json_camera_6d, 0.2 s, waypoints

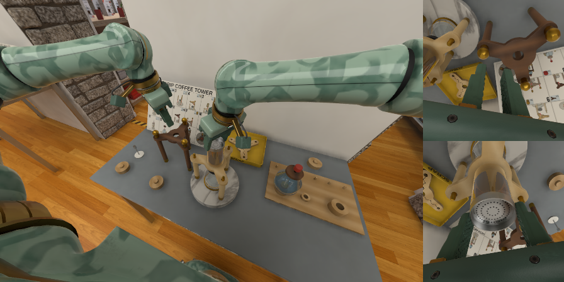R 13 2 434, -15 51 84, -81 43 -41, 56. L -144 -67 461, 15 60 78, -60 -57 56, 21. Base. Head 22 46. Camera 1347, 0 -69 -72
{"right": {"position": [0.013, 0.002, 0.434], "rotation": [0.573, 0.743, -0.346, -0.805, 0.431, -0.407], "gripper": 0.056}, "left": {"position": [-0.144, -0.067, 0.461], "rotation": [-0.785, 0.554, -0.277, -0.601, -0.574, 0.556], "gripper": 0.021}, "base": [0.000, 0.000, 0.000], "head": [0.384, 0.804]}

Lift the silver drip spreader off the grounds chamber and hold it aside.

{"right": {"position": [0.013, -0.001, 0.432], "rotation": [0.571, 0.744, -0.346, -0.806, 0.430, -0.407], "gripper": 0.044}, "left": {"position": [-0.144, -0.067, 0.461], "rotation": [-0.785, 0.554, -0.277, -0.601, -0.574, 0.556], "gripper": 0.021}, "base": [0.000, 0.000, 0.000], "head": [0.383, 0.804]}
